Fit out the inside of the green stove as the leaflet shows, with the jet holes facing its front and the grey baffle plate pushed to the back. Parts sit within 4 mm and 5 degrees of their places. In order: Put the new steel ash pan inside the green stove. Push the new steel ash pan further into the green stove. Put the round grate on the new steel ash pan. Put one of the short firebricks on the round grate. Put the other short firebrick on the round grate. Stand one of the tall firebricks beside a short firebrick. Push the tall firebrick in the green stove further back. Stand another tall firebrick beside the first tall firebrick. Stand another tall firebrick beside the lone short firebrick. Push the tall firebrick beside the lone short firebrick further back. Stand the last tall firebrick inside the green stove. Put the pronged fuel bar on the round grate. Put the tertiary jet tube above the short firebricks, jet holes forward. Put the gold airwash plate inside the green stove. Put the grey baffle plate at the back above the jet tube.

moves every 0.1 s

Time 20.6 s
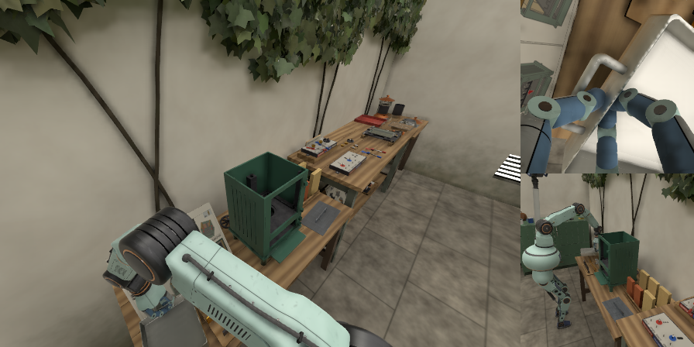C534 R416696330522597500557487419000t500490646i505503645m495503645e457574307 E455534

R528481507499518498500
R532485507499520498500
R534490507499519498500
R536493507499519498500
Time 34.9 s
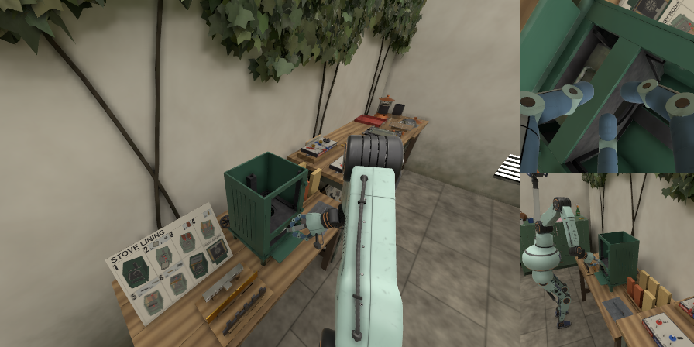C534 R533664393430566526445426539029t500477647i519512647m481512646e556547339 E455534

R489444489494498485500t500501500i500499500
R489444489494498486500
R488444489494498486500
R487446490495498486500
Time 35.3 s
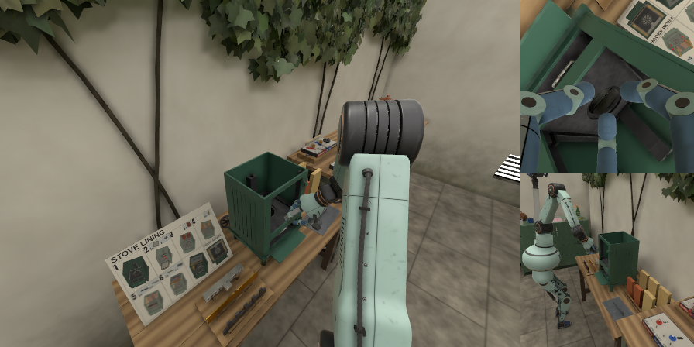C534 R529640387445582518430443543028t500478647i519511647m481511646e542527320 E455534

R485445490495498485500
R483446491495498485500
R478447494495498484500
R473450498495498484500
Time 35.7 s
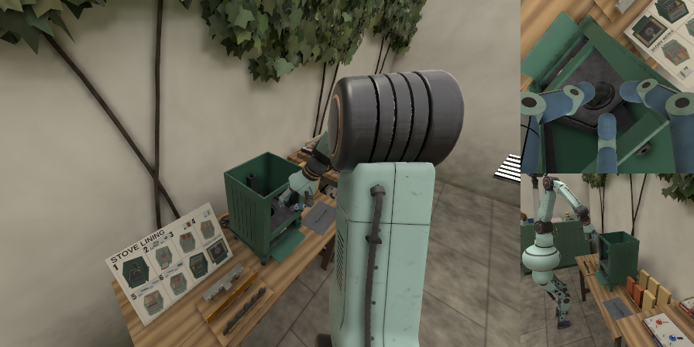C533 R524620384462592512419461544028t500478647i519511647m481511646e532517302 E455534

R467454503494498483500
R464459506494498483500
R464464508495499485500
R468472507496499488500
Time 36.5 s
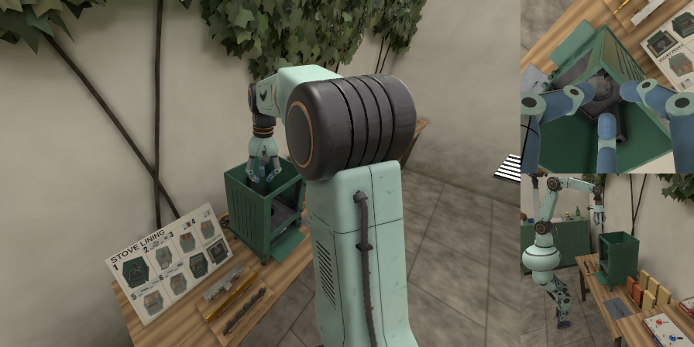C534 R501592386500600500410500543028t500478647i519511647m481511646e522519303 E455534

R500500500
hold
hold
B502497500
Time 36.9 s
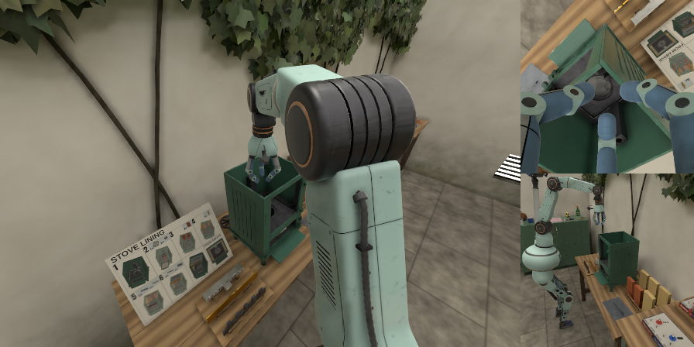C533 R501592386500600501410499543028t500478647i519511647m481511646e522519302 E455534

B506493500
B512489500
B516484500
B520480500
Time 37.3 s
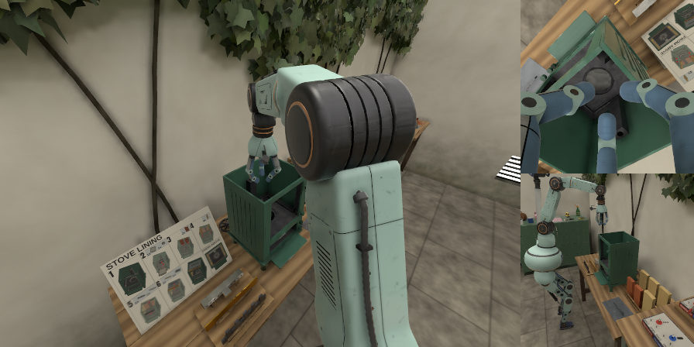C533 R501592386500600501410499543028t500478647i519511647m481511646e522519301 E455534

B524476500
B528472499
B530469499
B533466500
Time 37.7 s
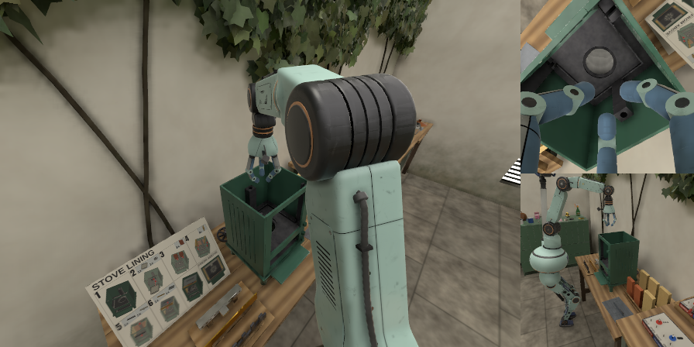C533 R501592386499600501410499543028t500478647i519511647m481511646e522519300 E455534

B535465500
B536464499
B537463499
B537463500
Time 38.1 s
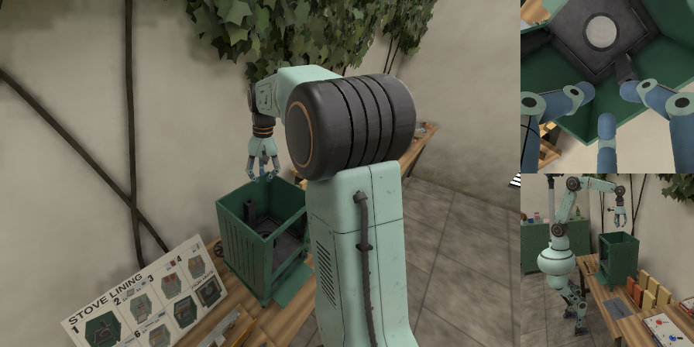C534 R501592386499600501410499543028t500478647i519511647m481511646e522519299 E455534

B536463500
B535464500
B533466499
B532468499
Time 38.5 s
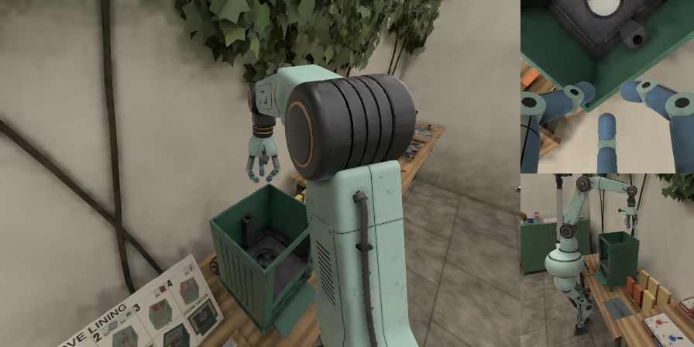C534 R501592386499600500410499543028t500478647i519511647m481511646e522519300 E455534

B529472500
B525475500
B521478500
B517483500
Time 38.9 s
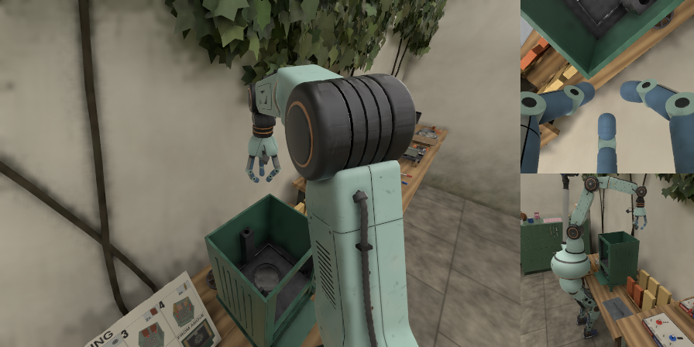C534 R501593386499600500410499543028t500478647i519511647m481511646e522519301 E455534

B513487500
B508492500
B504496500
hold
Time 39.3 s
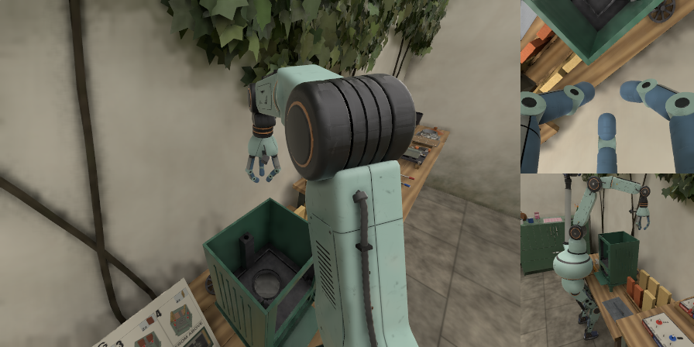C534 R501593386499600500410499543028t500478647i519511647m481511646e522519302 E455534

hold
hold
hold
hold
R496505500
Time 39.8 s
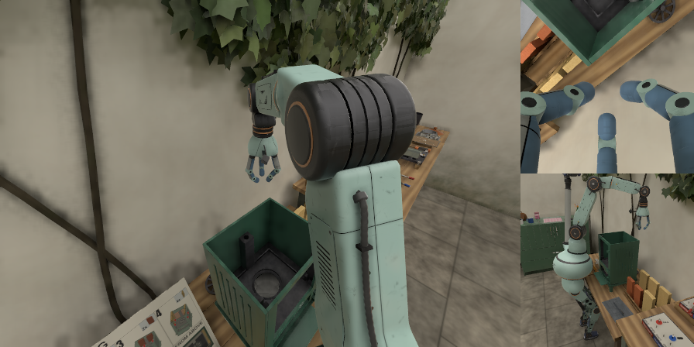C534 R501592386499600500410499543028t500478647i519511647m481511646e522519302 E455534

R491512500499499499500
R485520500498499498500
R480528500497499498500
R475536500497498498500
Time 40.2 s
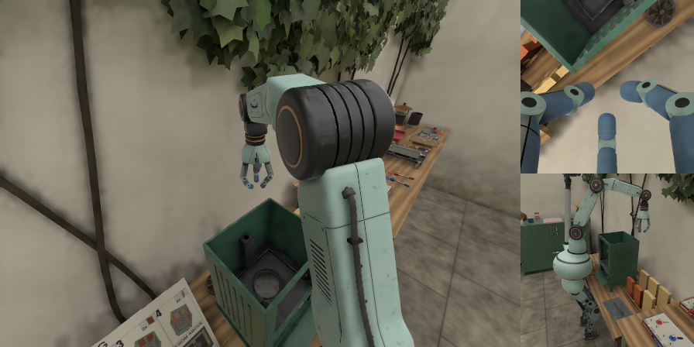C534 R495601386502600498409503542028t500478647i519511647m481511646e519521306 E455534

R471540500497498498500
R470543499497498497500
R470544498497498497500
R472545496497498498500
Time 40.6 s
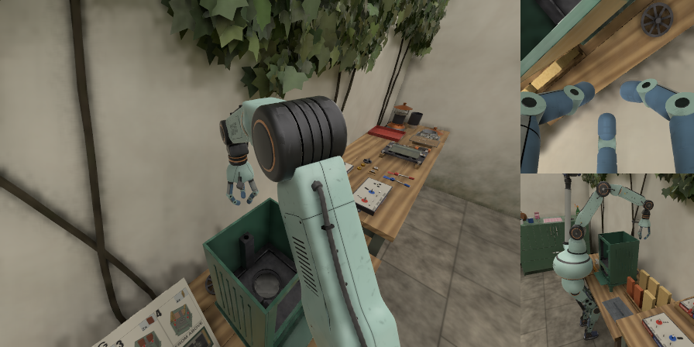C534 R482619385506600493408509539028t500478647i519511647m481511646e511528315 E455534

R473545495497498498500
R475546494497498498500
R476546493497498498500
R478546492497498499500
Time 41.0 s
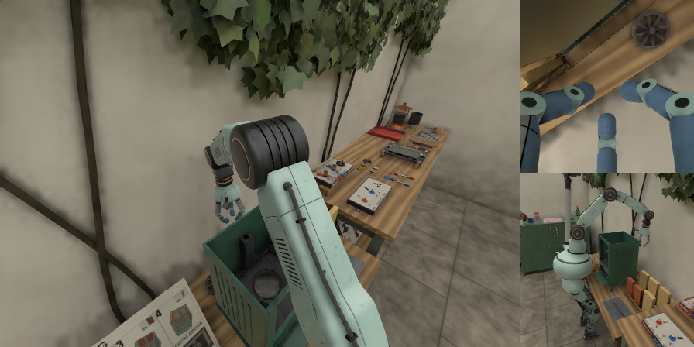C534 R472637383510599489408514536028t500478647i519511647m481511646e502537323 E455534

R479547490498498499500
R481548488498498499500
R482548487498497499500
R483547486498497499500
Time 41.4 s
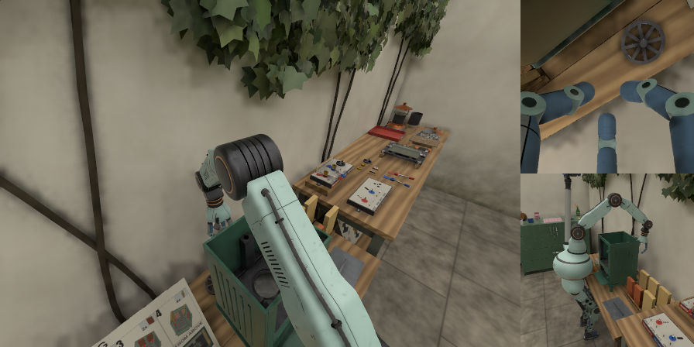C534 R463660377513598485407517532028t500478647i519511647m481511646e493548328 E455534

R484548486499498499500
R485548486499498499500
R486548485499497499500
R487549486499497499500
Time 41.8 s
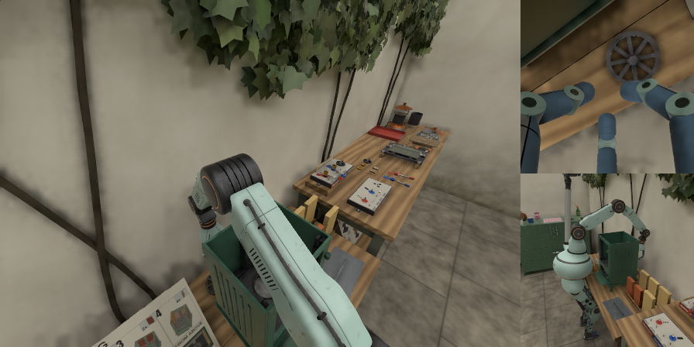C534 R456681371516597483406520528028t500478647i519511647m481511646e485561332 E455534

R488548487499497500500
R490543489499498500500
R492536492499498500500
R496528494
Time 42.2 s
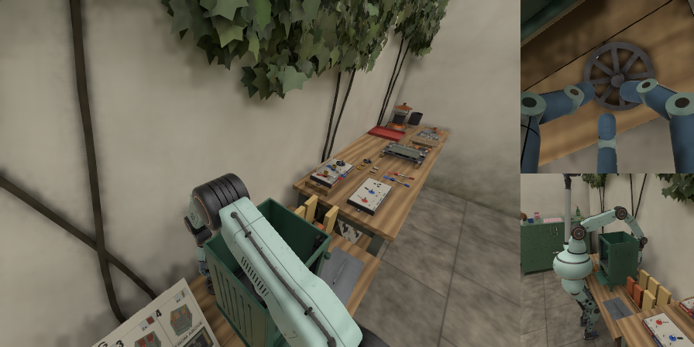C534 R452700366518597482405522524028t500478647i519511647m481511646e478575334 E455534

R498518497500499500500
R499508499
hold
hold
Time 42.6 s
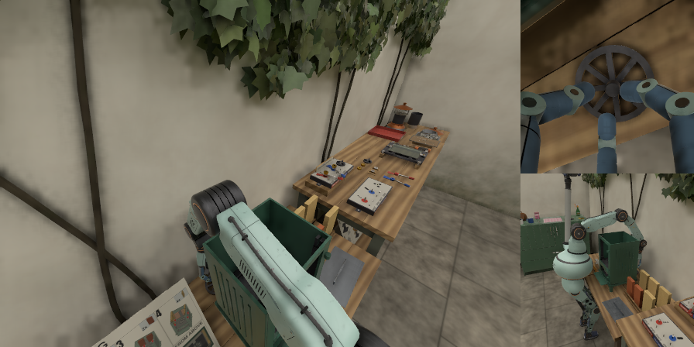C534 R451705365518597482405522523028t500478647i519511647m481511646e477578335 E455534

hold
hold
R500506500
R500514501
R500520501
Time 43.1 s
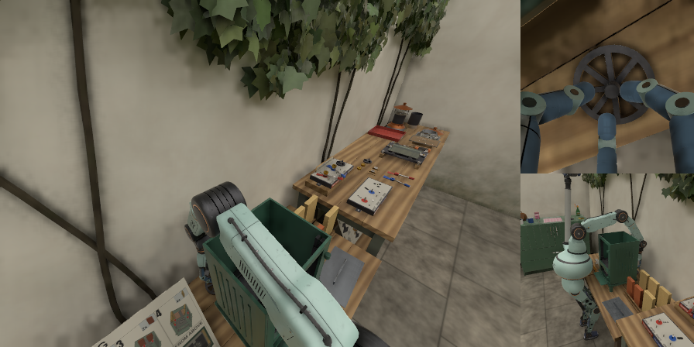C534 R451707365518597482405522523028t500478647i519511647m481511646e476581335 E455534

R500521500500501500500t500505500i495498500m504498500
R500519500
R500514500t500505500i495497500m504498500
R500508500t500505500i495497500m504498500
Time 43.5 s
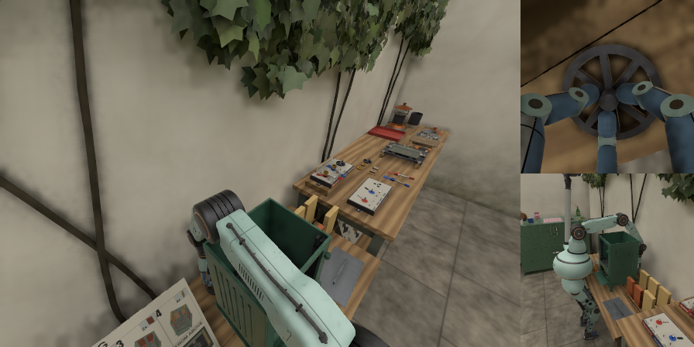C534 R451716365518597482405522524019t500483647i515509647m484509646e475588336 E455534

Rt500505500i495497500m504498500
Rt500500499i499500499m503499501
Rt500502499i497498498m499501500
Rt500508496i489494494m506497497
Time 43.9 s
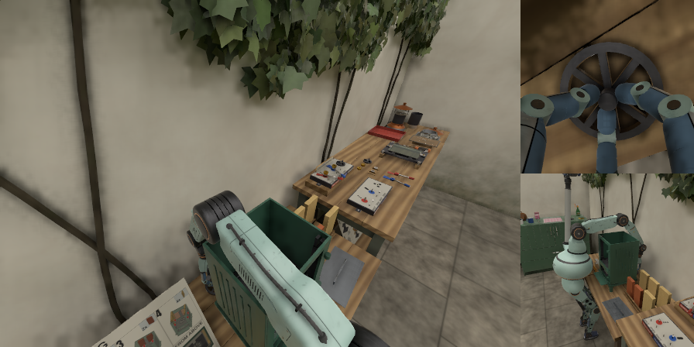C534 R451716366518597482405522524015t500484647i515508647m488507646e475588336 E455534

Rt500514494i482490490m512494493
Rt500517492i478488487m517491490
hold
Rt500511495i485490492m511494494
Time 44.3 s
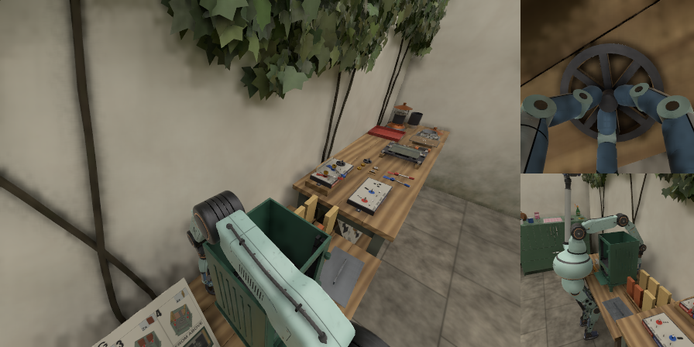C534 R451717366518597482405522524012t500486646i513508647m488506645e475588337 E455534

Ri486490492
R500499500
R500493500
R500485500
R500472501500498500500t500512494i483489490m513493493
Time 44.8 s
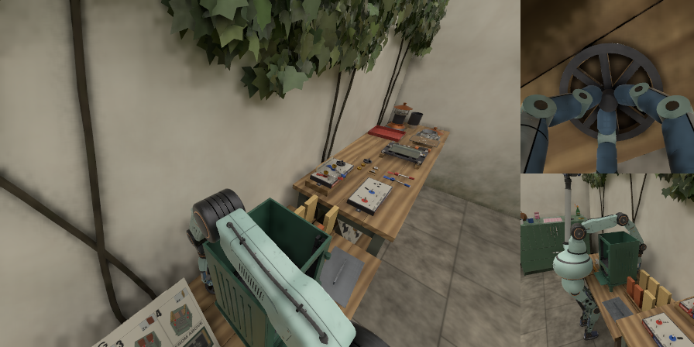C534 R451714365518597482405522524013t500486647i513508647m488506645e476585336 E455534

R500461501500497500500t500514493i482488489m515492491
R501451502499495499500t500515492i480487487m516491490
R502447502499493499500
R502445503500492500500i481486487m517491490
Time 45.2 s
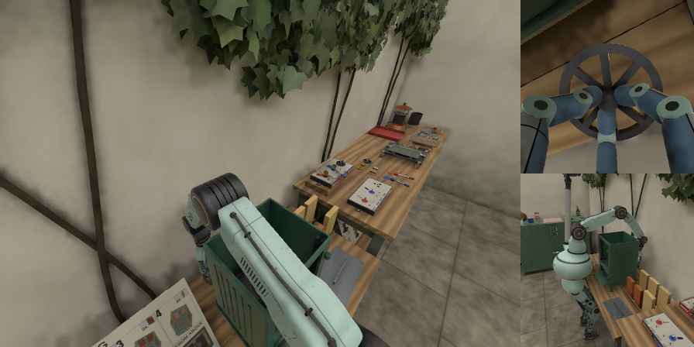C534 R452694366520597483404522517012t500486646i513508647m488506645e479570332 E455534

R502444503500492499500
R503445503499493499500
R503445503499493499500
R504444503499492499500
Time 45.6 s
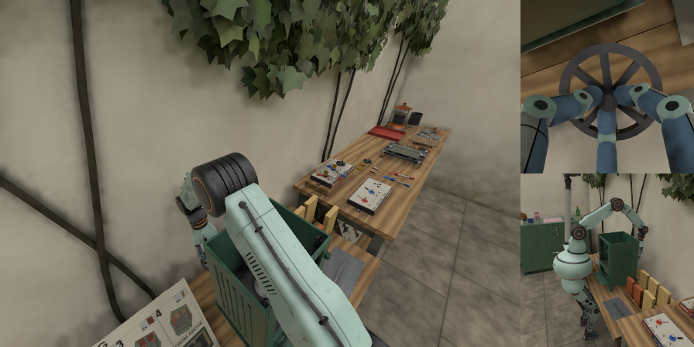C534 R453670368522597485403523506012t500486646i513508647m488506645e484554326 E455534

R504444503500492499500
R505444503500492500500
R505445502500492500500
R505445501500492499500
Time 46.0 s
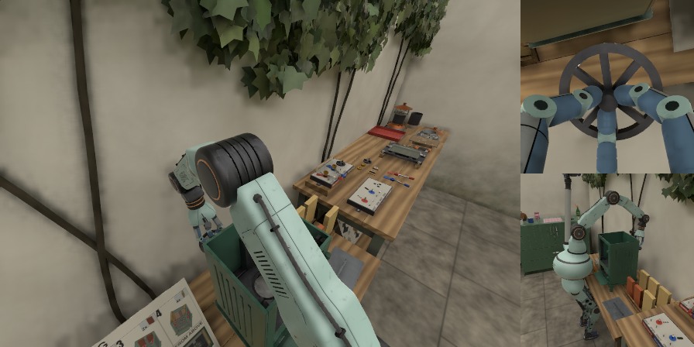C534 R455646369523597488403523494012t500486646i513508647m488506645e490542319 E455534

R506445501500493499500
R508445500500492500500
R510446497499492500500
R514448493499492499500
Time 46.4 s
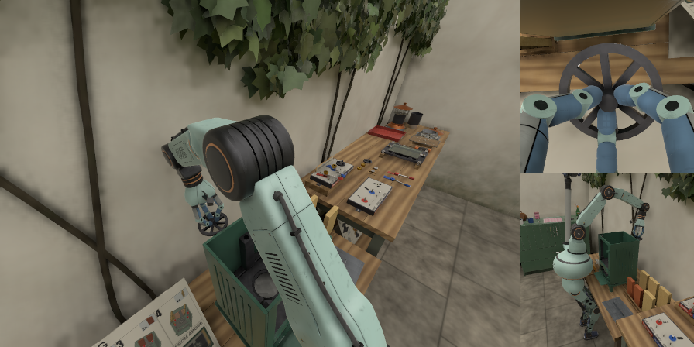C534 R458625369524597491404523483012t500486646i513508647m488506645e497532312 E455534

R519451489500491499500
R527459482500491499500
R534469475500491499500
R539481469500490500500
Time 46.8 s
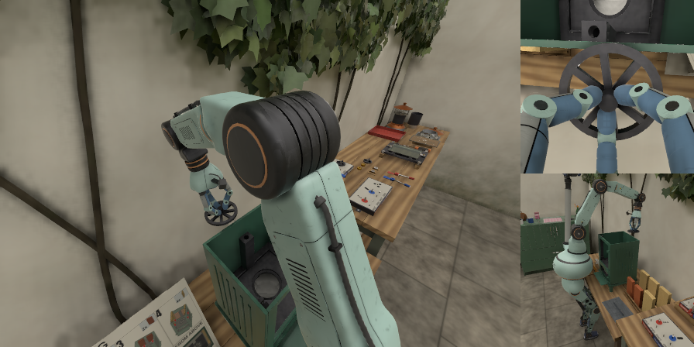C534 R470604361526596495408524469012t500486646i513508647m488506645e507521300 E455534

R542493466500490500500i481485487m517492489
R543504467500490499500
R541513468500490499500
R535524473499490500500
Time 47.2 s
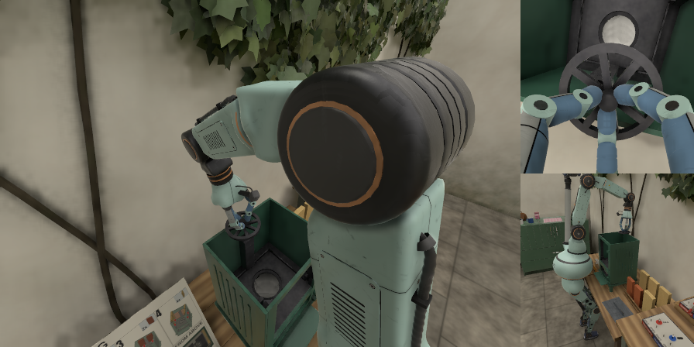C534 R488606347527596500414524456012t500486646i513508647m489506645e521513284 E455534

R530534479499490500500
R523543487500490499500
R517549493500490499500
R513553496500490500500
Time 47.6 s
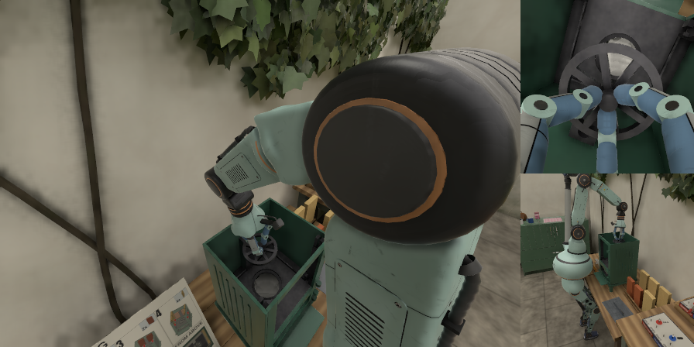C533 R499624341527596504422524443012t500486646i513508647m489506645e523513282 E455534

R510552497500490500500
R509552498500490500500
R508552500500491500500
R506548500499492501500
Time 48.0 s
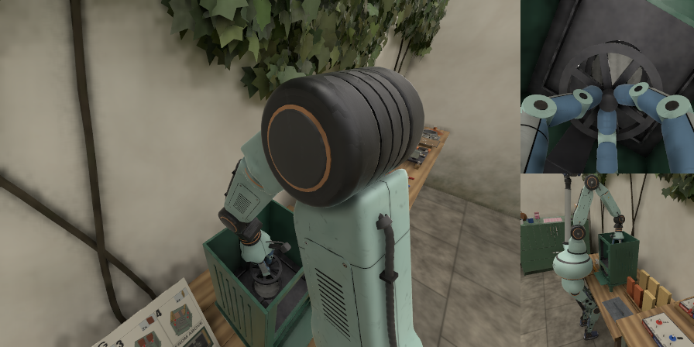C534 R503645340526596507430524433012t500486646i513508647m489506645e515517294 E455534

R504540500499493501500
R503529500500494501500
R502518500
R501508499500499500500
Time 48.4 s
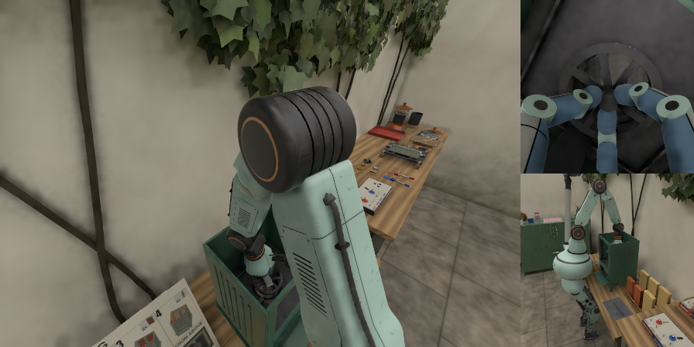C534 R505661340524597509437522426012t500486646i513508647m489506645e509522304 E455534

hold
R499499500
hold
R500500501
R500504501499498501500
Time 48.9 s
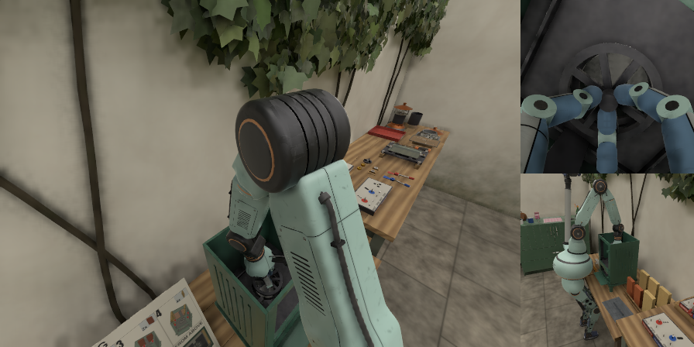C534 R505662340524597508437522426012t500486646i513508647m489506645e509523304 E455534

R499509501498497502500
R499512501498498502500
R499512501498499502500
R500511500
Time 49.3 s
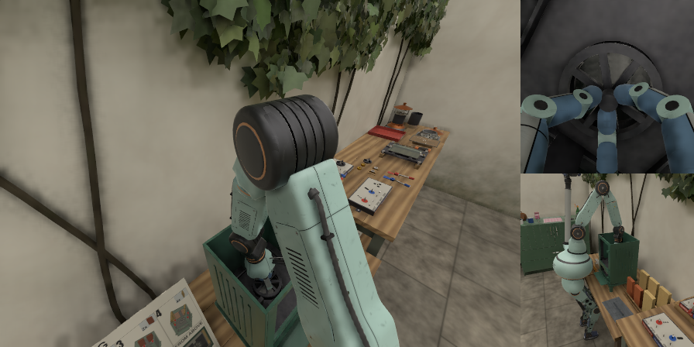C534 R504667341521597506439518423012t500486646i513508647m489506645e507526309 E455534

R500508500
R500505499
hold
R500499500
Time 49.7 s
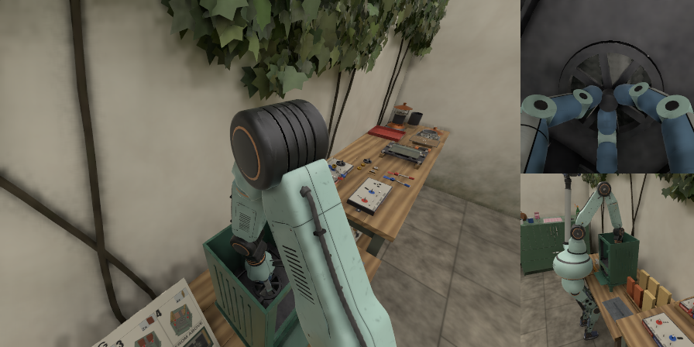C534 R504670341521598506439518423012t500486646i513508647m489506645e506527311 E455534

hold
R500500500t500511494i486488491m513494492
R500500500t500504499i495496498m505498498
R500499500t500499500i501501500m499501500
Rt500497500i502502500m497502500
